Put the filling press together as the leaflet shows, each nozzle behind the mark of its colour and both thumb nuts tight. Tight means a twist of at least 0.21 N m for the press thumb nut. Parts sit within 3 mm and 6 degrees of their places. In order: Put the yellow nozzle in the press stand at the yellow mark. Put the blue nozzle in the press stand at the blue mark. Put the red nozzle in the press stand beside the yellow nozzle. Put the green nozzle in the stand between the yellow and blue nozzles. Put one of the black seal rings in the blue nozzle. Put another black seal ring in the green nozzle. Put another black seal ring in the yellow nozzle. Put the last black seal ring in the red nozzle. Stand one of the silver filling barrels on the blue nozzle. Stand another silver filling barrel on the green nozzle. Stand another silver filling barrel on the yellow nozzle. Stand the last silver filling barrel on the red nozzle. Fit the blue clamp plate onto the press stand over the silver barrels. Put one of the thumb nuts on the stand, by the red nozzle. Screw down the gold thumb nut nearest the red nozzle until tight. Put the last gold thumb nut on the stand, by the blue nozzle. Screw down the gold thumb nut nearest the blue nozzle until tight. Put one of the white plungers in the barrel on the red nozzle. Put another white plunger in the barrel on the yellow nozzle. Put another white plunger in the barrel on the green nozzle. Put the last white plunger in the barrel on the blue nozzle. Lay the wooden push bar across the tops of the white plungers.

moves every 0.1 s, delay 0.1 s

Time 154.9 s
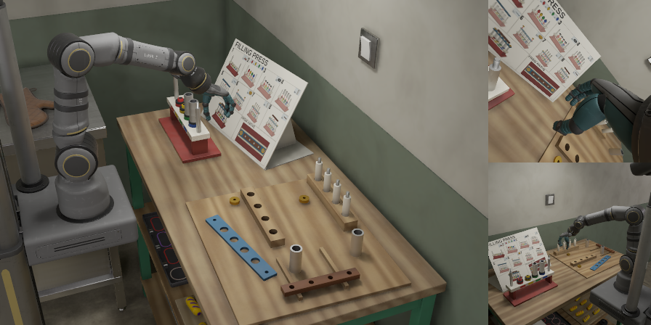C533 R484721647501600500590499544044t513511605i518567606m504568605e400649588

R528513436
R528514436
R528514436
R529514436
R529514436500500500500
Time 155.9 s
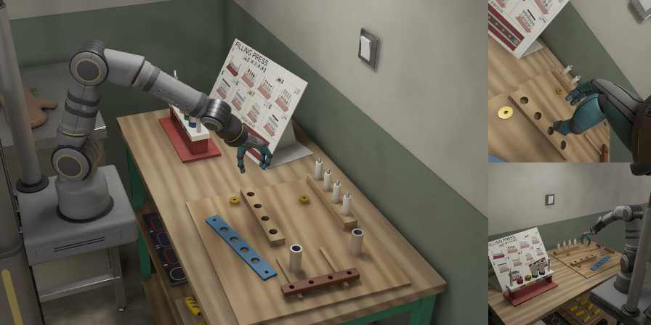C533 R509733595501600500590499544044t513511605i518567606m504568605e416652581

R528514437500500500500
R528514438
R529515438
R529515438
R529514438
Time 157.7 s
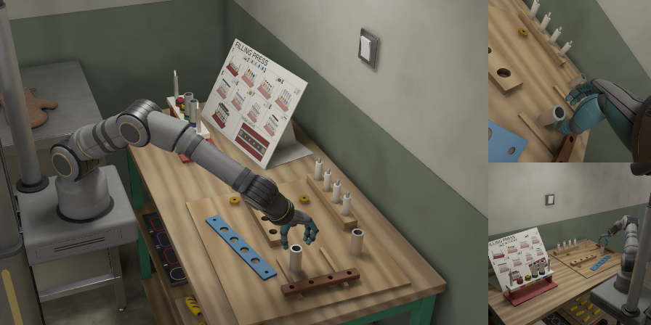C533 R533750545501600500590500544044t513511605i518567606m504568605e443677557

R500502499
hold
hold
R500501499
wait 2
R500507499
R500513499
R500517499500500501500
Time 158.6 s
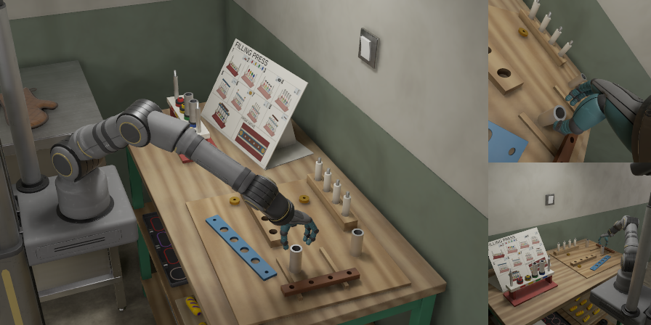C533 R533751545500600500590500544044t513511605i518567606m504568605e443677557

R501516498
R501511498
hold
hold
hold
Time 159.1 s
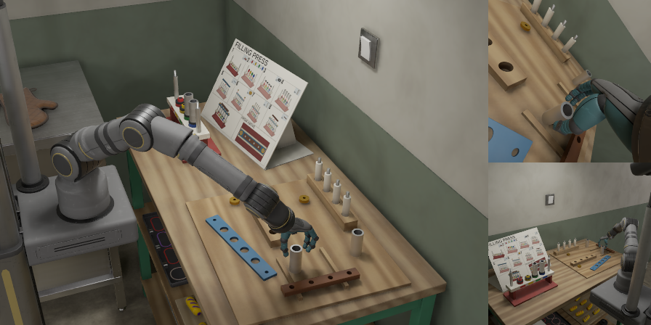C533 R533756545500600500590500544044t513511605i518567606m504568605e444679557

Rt500505500i500495500m500495500
hold
Rt500505500i500495500m500495500
Rt500505500i500494500m500495500
Rt500504500i500494500m500495500
Rt500504500i500494500m500495500
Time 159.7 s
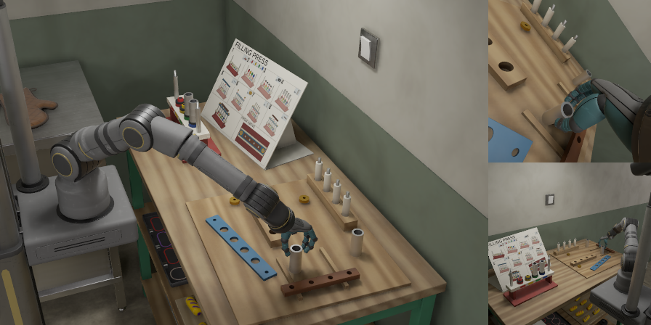C533 R533756545500600500590500544030t513517605i518560606m504561605e444679557

Rt500505500i500494500m500495500
Rt500500499i500499500m500495500
Rt500501500i500498500m500499500
Rt500506499i500495499m500499499
Rt501511498i499493498m500499499
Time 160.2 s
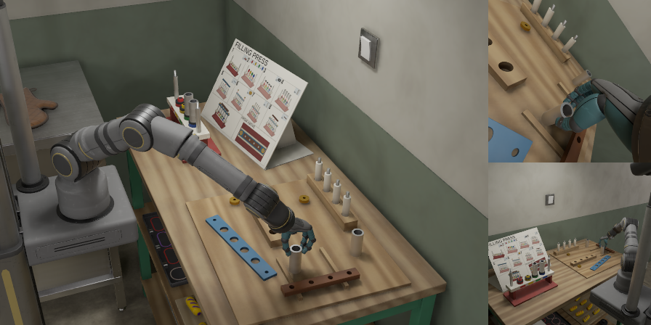C533 R533756545500600500590500544025t513518605i518556606m504556606e444679557

Rm500498499
R499495500m500497499
R497485503i500493498
R493474513t501510498
R487468527
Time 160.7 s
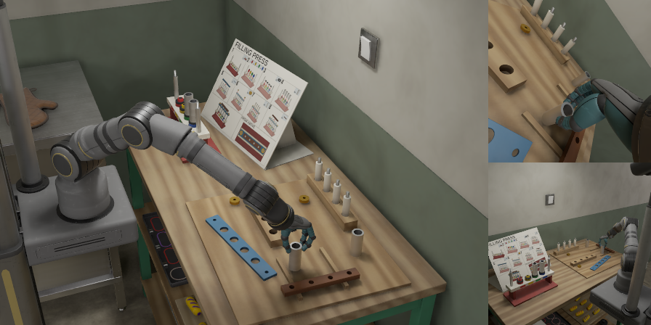C533 R532752547500600500590500544024t513520604i518556606m503556605e443676558

R480466540t501511498
R475467550t501512498i499492498m500496499
R473468554t501512497
R472469557
R472469556i500491498
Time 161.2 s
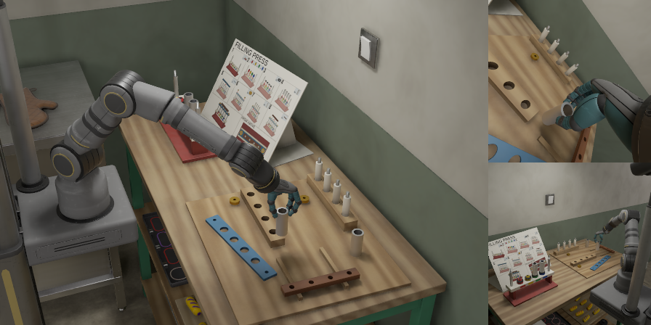C533 R522738567500600500590500544023t513520605i518556606m503556605e431660569

R472469556
R472469556
R472469556
R471469556
R472469556
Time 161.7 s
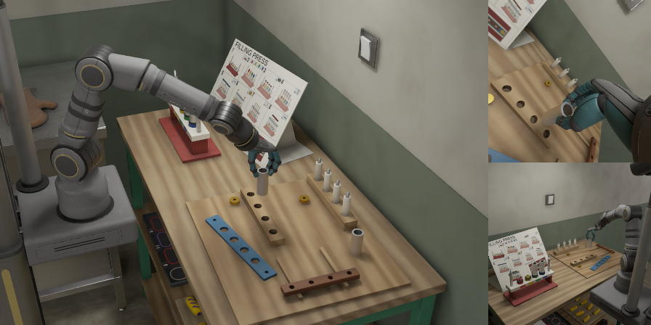C533 R511724592500600500590500544023t513520604i519556606m503556605e415651580

R472469556
R472470556
R471470557
R471470556
R471471557
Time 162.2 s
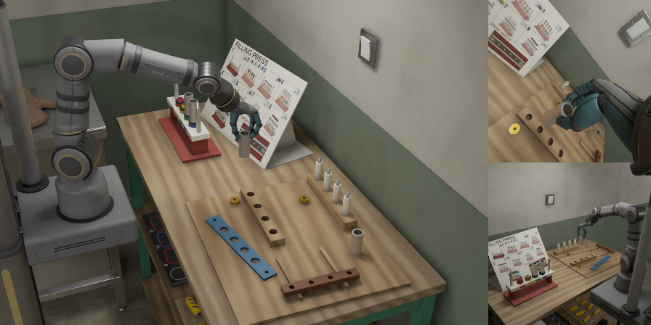C533 R499711617500600500590500544023t513520604i519556606m503556605e401649585

R471472557
R471473557
R471474558
R471475558
R471477559
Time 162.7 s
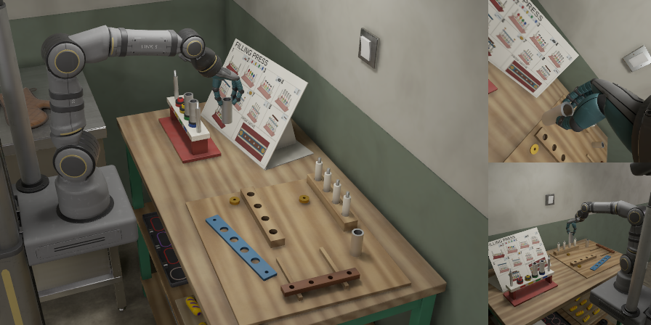C533 R487699643500600499590500544023t513520604i519556606m503556605e396648587

R470479559
R470481559
R469483560
R469486560
R469490561
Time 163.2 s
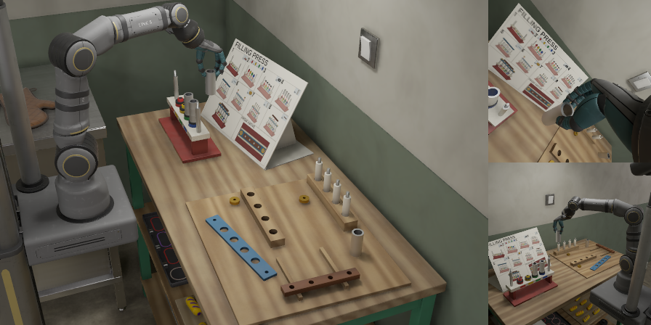C533 R474691669500600499590501544023t513520604i519556606m503556605e404649591

R469495561
R469502561
R469510561
R470520558
R471529555
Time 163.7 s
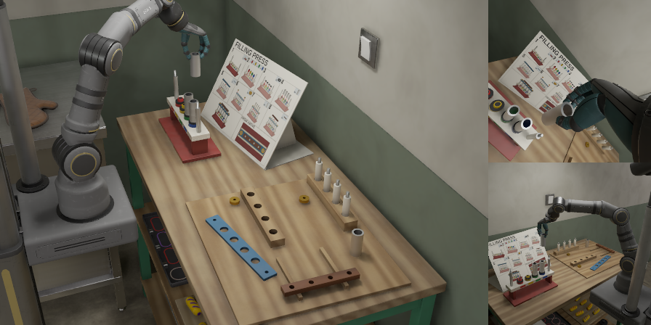C533 R461692696499600499590501544023t513520604i519556606m503556605e416656605

R474540549
R477549542
R482556532e508527536
R487560522
R491557512
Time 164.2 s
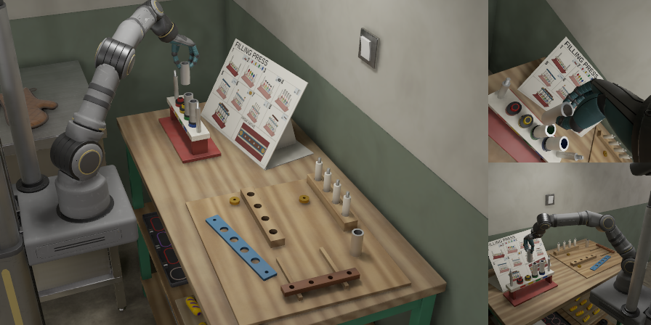C533 R452713714500600499590501544023t513520604i519556606m503556605e420665620

R495550505
R497536501
R499520498
hold
hold
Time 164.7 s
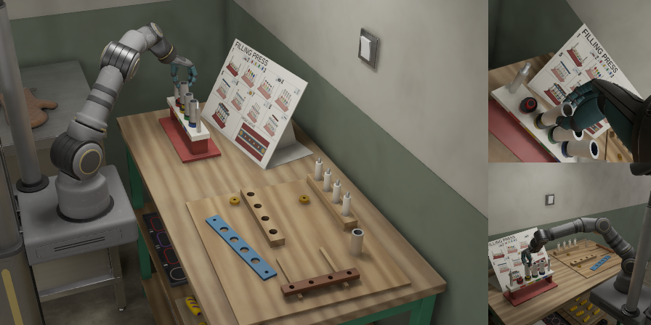C533 R451727716500600500590500544023t513520604i519556606m503556605e421667622

hold
R499500498
hold
R499501498
R499503498501500499500
R499505498
R499505498501500499500
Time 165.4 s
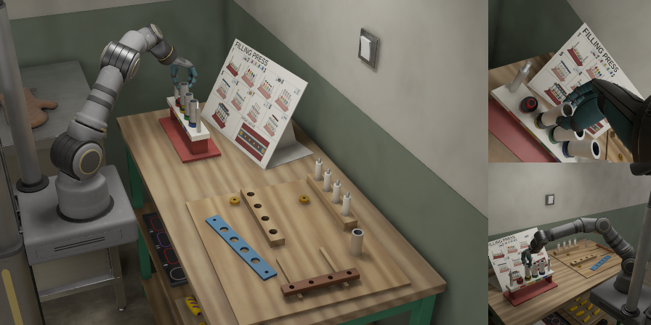C533 R451728717500600500590500544023t513520604i519556606m503556605e421667622

R500506497
R500507497
R499507497
R499506498
hold
